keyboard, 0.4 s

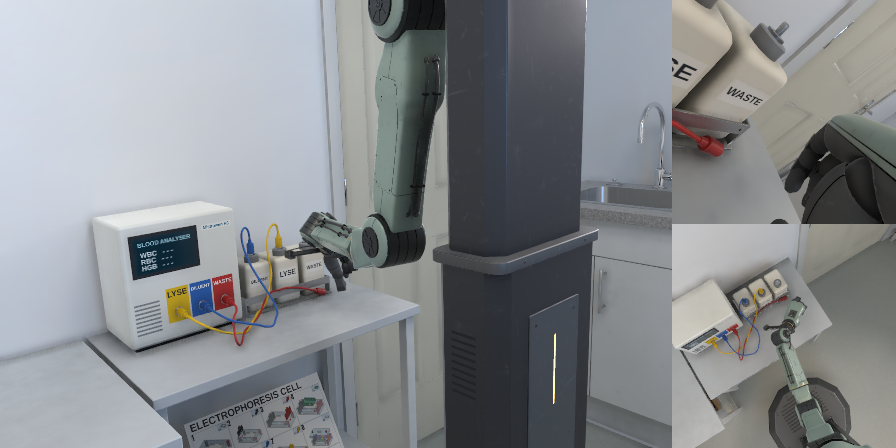R 3 489 1549, 25 94 22, 19 -27 94, 17, tips 23 30 128, 23 81 130, 8 53 89, -13 48 79. Base. Camera 550, -1 21 98, 100 5 0

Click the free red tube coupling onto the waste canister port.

> a3 w6 k8 q16 l15 x2 thumb 0 4 0 index 0 -2 0
